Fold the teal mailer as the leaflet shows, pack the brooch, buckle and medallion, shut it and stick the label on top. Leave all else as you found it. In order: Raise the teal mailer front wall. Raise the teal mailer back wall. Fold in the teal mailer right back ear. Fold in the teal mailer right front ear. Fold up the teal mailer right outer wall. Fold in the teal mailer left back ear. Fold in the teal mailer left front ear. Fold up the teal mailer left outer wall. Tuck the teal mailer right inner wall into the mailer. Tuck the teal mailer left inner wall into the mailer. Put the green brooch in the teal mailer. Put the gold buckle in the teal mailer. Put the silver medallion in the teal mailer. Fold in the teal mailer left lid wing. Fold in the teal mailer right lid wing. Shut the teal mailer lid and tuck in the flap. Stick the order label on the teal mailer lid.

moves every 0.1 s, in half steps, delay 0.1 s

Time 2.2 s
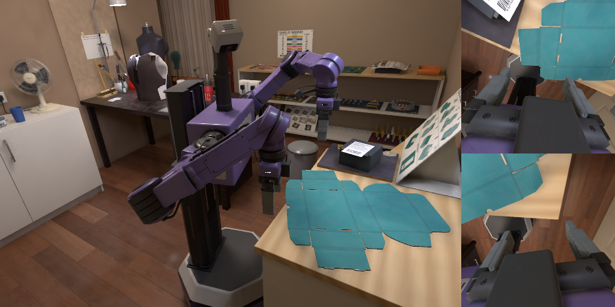C527 R518616403500600500470500405094e444598384 L570599473500600500469500405094e559553556

hold
L500498500
L500494500
Re495490502 L500490500e500490500
Re489484504 L500484500e502482501
R499500502e487476505 L500478500e502476501
R499502502e487476505 L499474502e500472500
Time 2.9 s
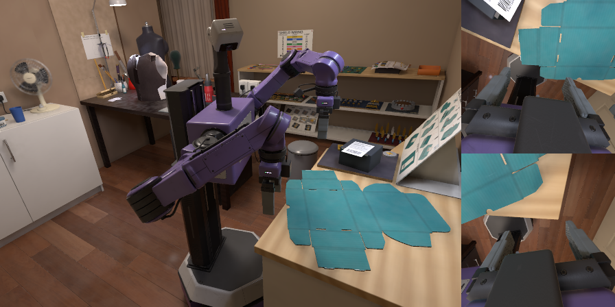C527 R518616403500600500470500405094e443595385 L570597473500600500469500405094e559550555

Re486472507 L499468502e500468500
Re486468507 L500464500e500464500
Re484462506 L500460500e500460500
Re483460507 L500456500e500456500
Re486458507 L500454500e500454500
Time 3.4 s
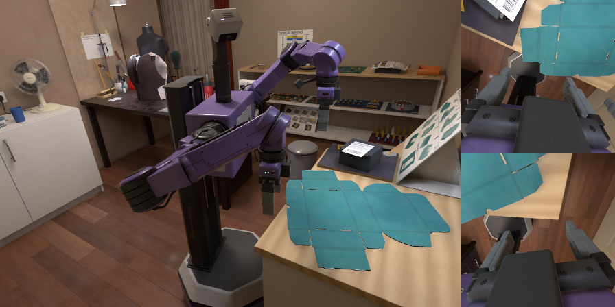C527 R518617403500600500470500405094e440587386 L569589473500600500469500405094e559541555

Re486458507 L500452500e500452500
Re486458507 L500450500e500452500
Re488456506 L500448500e500450500
Re488454506 L500448500e500450500
Re488454506 L499450502e500450500
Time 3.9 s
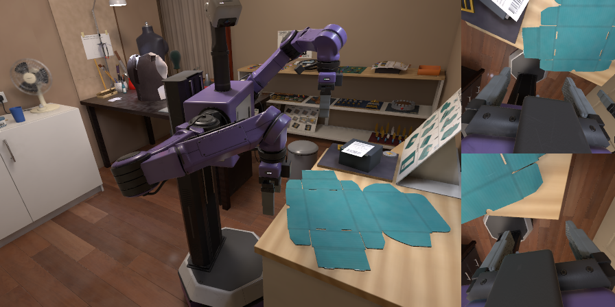C527 R518617403500600500470500405094e437577388 L570577473500600500469500405094e559530555

Re491454505 L499452502e500452500
Re494456504 L500454500e500452500
Re494454504 L500456500e502454501
R500498500e495458502 L500460500e502456501
Re496462503 L500464500e502462501
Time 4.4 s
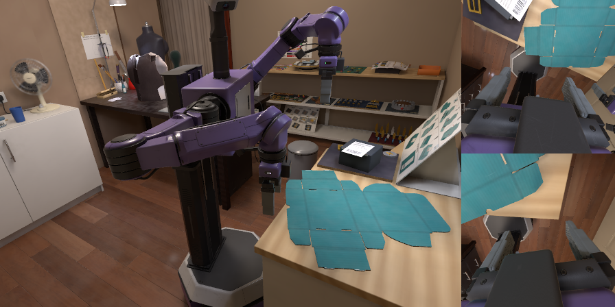C527 R518617403500600500470500405094e435566388 L569566473500600500469500405094e559518555

Re497468501 L500468500e500466500
R500498500e497474501 L502472501e500472500
Re500480500 L500476500e500478500
L500482500e500484500
L500488500e500490500
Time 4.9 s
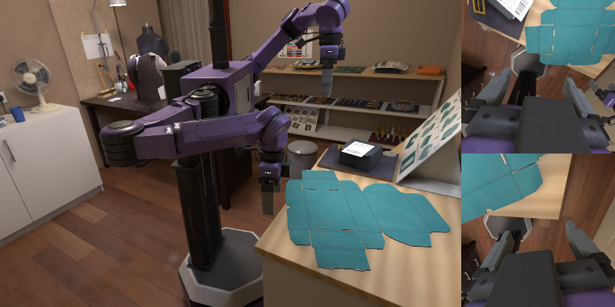C527 R518617403500600500470500405094e435560388 L569559473500600500469500405094e559512555

hold
hold
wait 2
L506500501499500497500
L517502497495498493500
L531504495491496487500
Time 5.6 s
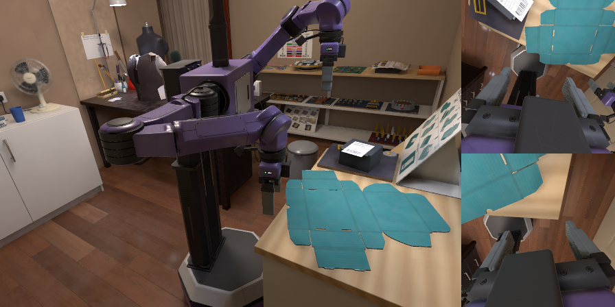C527 R518617403500600500470500405094e435560388 L570558472501600500470500405094e559512556

L545506490489494481500
L557506487485492475500
L569504482481492471500
L577500477473492467500
L585492474468490465500e521518530
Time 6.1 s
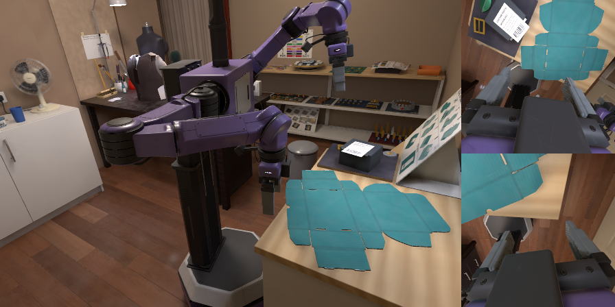C527 R518617403500600500470500405094e435560388 L583560469519598488474494404094e562513559

L590484470461490461500e524522534
L592474466455492459500
L589462463449494458500
L583448460444498460500
L573436459436500463500
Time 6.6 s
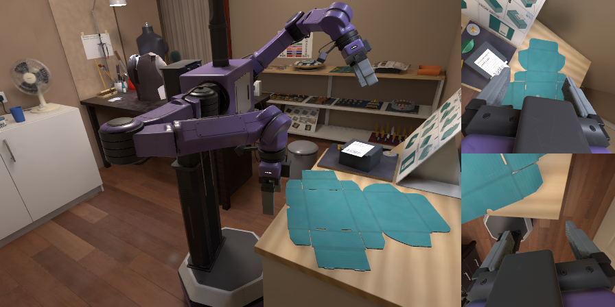C527 R518617403500600500470500405094e435560388 L603554461548578460475469408094e567518567

L558426461431506467500e519530549
L539416465427512472500e517530552
L518408471424520477500e516534554
L494408480425530484500e515538556
L471414491431538491500e513540557
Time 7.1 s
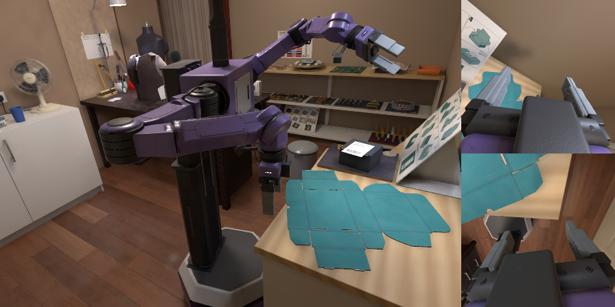C527 R518617403500600500470500405094e435560388 L614536453556532424458432440094e571526579

L450426503438548495500e510542558
L429444515449556500500e506542558
L410470526463564504500e503544559
L397498539477568507500e498542559
L391526552494570508500e497544558
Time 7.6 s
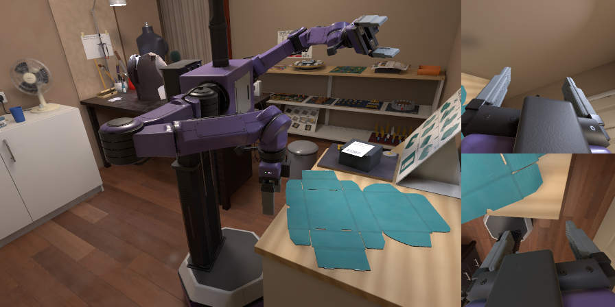C527 R518617403500600500470500405094e435560388 L599522455519495402445417494094e572535592

L389558565511568510500e491540556
L396590574529564509500e489542555
L407614584543556507500e487542551
L423632596556548507500e483538550
L443648606569538504500e481532544
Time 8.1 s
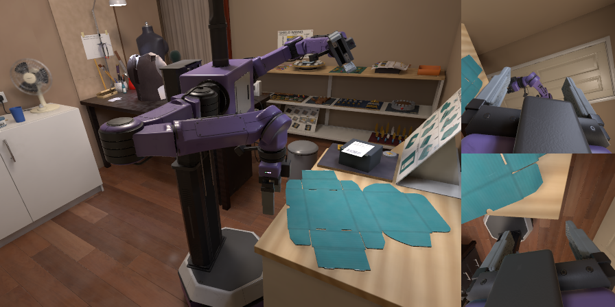C527 R518617403500600500470500405094e435560388 L575540472470510405452412505094e569545606

L463654615574526502500e478532545
L482656622579514498500e476528542
L499650628582504495500e475524539
L515640631582494490500e477526534
L530626632579486487500e476520533
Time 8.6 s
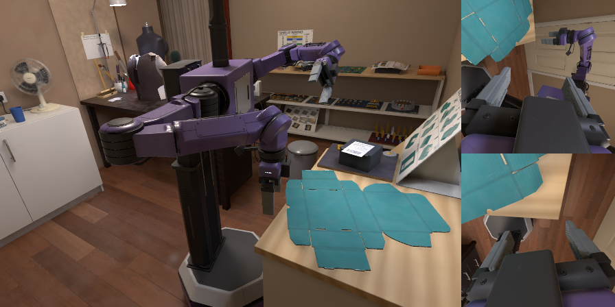C527 R518617403500600500470500405094e435560388 L570575499459560432451422461094e563552616

L539610632575480483500e475516528
L544592630569476480500e477518525
L548574623563474479500e478514523
L548558614557474478500e482514520
L546544604551474478500e483510516
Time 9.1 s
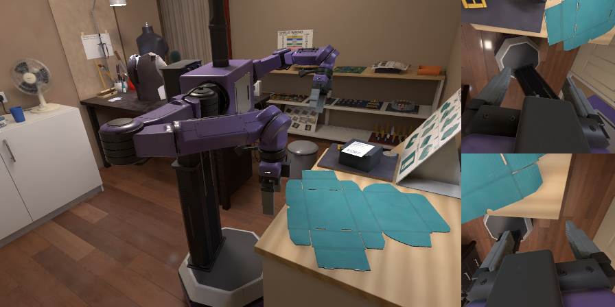C527 R518617403500600500470500405094e435560388 L579598529479593469454463419094e557556623

L541532590543476479500e483506516
L535524576535478481500e488508512
L528516562527482484500
L522508546519486487500
L514506531513492491500
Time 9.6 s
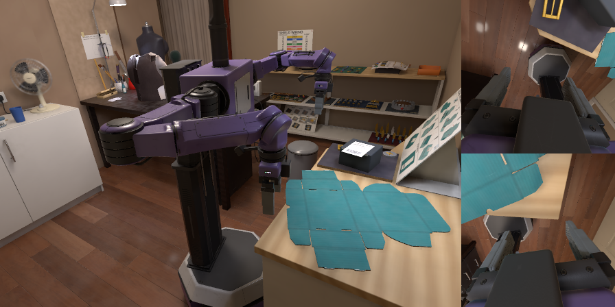C527 R518616403500600500470500405094e435560388 L588604548496600495467494406094e554557626

L507502517507496495500
hold
hold
hold
B500500502
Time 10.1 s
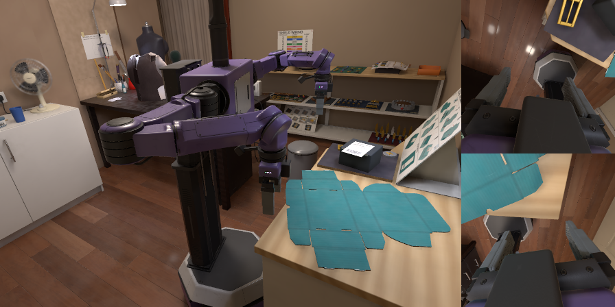C527 R518617403500600500470500405094e435560388 L589605551500600499469500405094e553557626

B500500508
B500500517
B500500526
L499500502 B500500534
R501498503 B500500543
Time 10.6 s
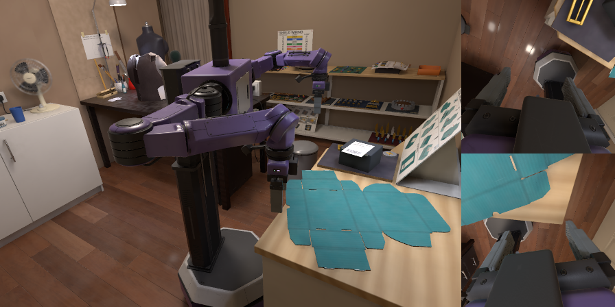C527 R526617406500600500476500403094e444560386 L586605559500600500476500403094e545557632

L499500502 B500500550
R502500501 B500500557
R502500501 B500500563
L499500502 B500500569
B500500573
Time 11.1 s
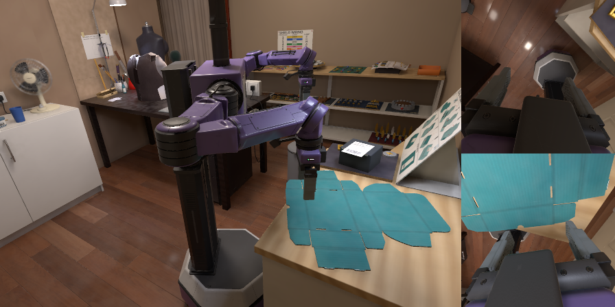C527 R549616421500600500498500400094e473560383 L574605583500600500498500400094e518557645

B500500577
B500500580
B500500583
B500500584
B500500584
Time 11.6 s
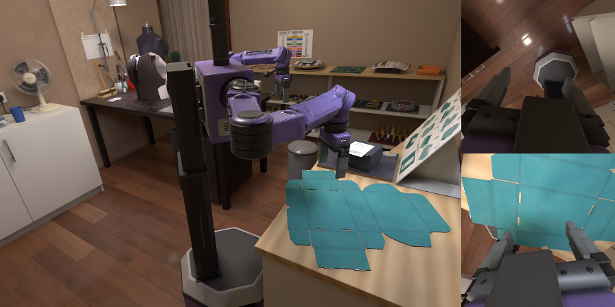C527 R573616447500600500528500404094e513560389 L550605610500600499528499404094e477558652

L498500501 B500500583
R500500500 B500500581
B500500578
B500500574
B500500570
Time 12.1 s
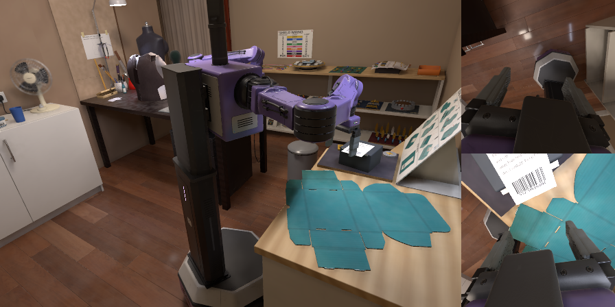C527 R589616480500600500555500416094e548560406 L519605628500600500555499416094e437558648

B500500564
L502500500 B500500558
B500500551
R500500498 B500500544
B500500536
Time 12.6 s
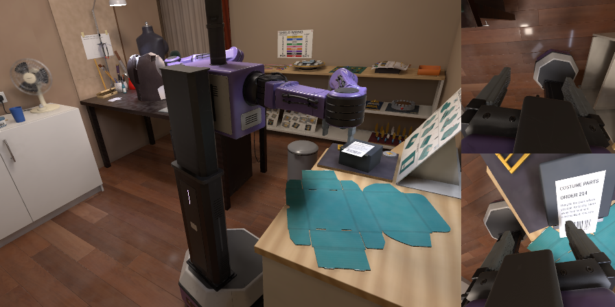C527 R594616505500600500571500430094e570560424 L495605635501600500571499429094e411558637

B500500528
B500500519
R500500498 L502498498 B500500510
B496500503
B486500500
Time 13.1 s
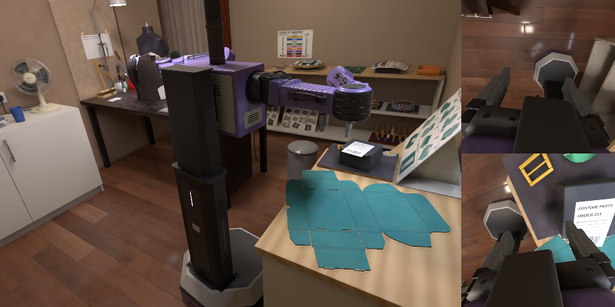C527 R594617512500600500575500434094e574560430 L487605636500600500575499434094e403557633

B472500500
L494496496502500500500 B458500500
L494496494 B448500500
B442500500
B440500501
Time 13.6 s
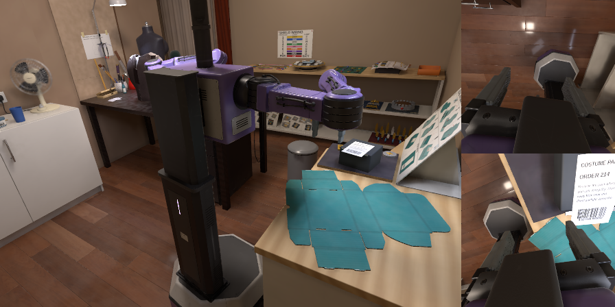C527 R579616495500600500575500434094e560560413 L472604619500600500575500434094e389557616

B443500501
B450500501
B461500501
B474500500
hold
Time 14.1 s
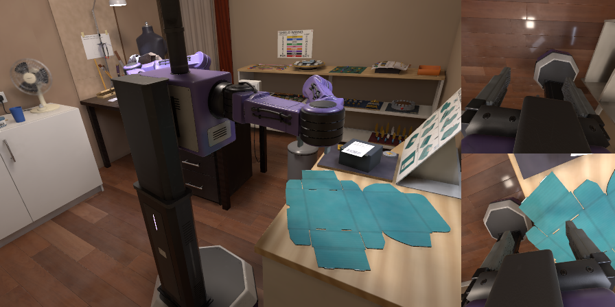C527 R563616476500600501575500434094e544560395 L455604600500600501575500434094e372557598

B498500496
B501500490
B500500481
B500500473
R498498494 B500500466
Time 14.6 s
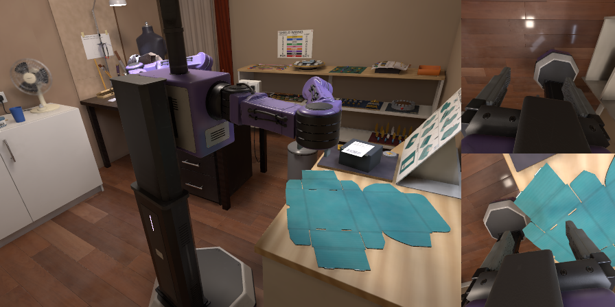C527 R563616471500600500572500431094e539560390 L462605600500600500572500431094e378557601

B500500460
B500500453
L502500500 B500500447
R500500498 B500500441
B500500436
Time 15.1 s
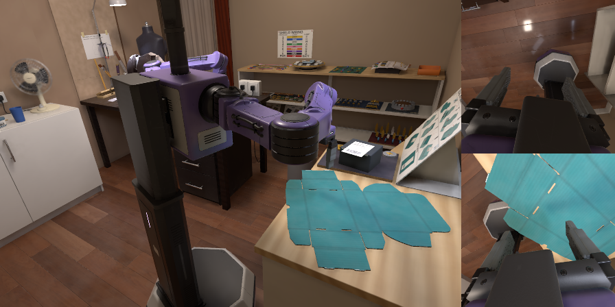C527 R559616449500600500558500419094e521560374 L483605594500600500558500419094e401557610

B500500431
B500500427
B500500423
R497500499 B500500420
L501500497 B500500417
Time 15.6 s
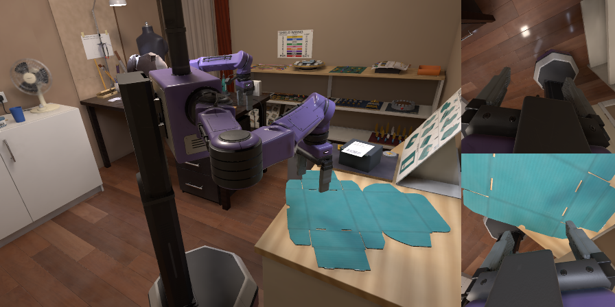C527 R546616418500600500534500406094e489560356 L513605578500600500534500406094e438557616

B500500416
B500500415
B500500415
B500500415
B500500417
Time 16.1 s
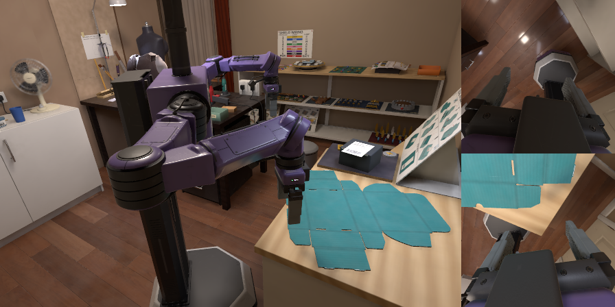C527 R521617388500600500503500400094e448560347 L540605551500600500503500400094e481557611

B500500418
B500500421
B500500424
B500500428
B500500432
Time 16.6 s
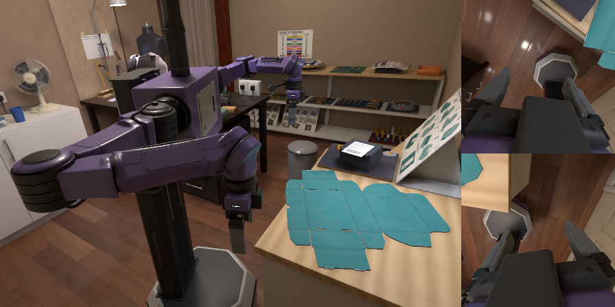C527 R491617369500600500474500403094e409560351 L556605520500600500474500403094e517557594

L501500503 B500500438
B500500444
B500500449
R502500501 L499500502 B500500455
B500500462
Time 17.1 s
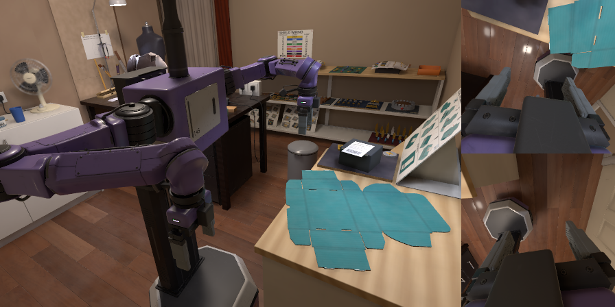C527 R468616362500600500455500411094e384560361 L562605496500600500455500411094e539557576

B500500470
B500500477
B500500485
R502498500 L500500502 B500500492
hold
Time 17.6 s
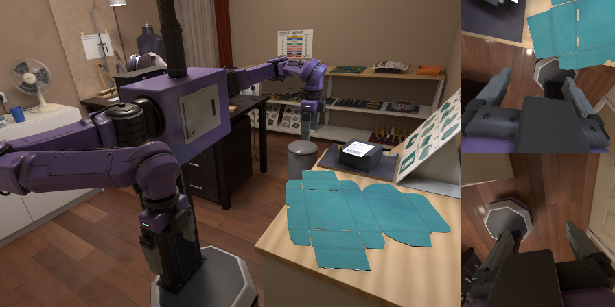C527 R459617360500600500448500414094e375560365 L563605486500600500448500415094e546557568

hold
hold
E503500
E519503
E547507
E581512
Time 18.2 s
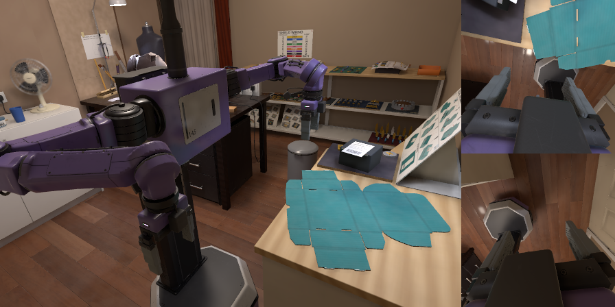C527 R459616360500600500448500414094e375560365 L563605487500600500448500415094e546557568

E611516
E632519
E640521
E635520
E616517
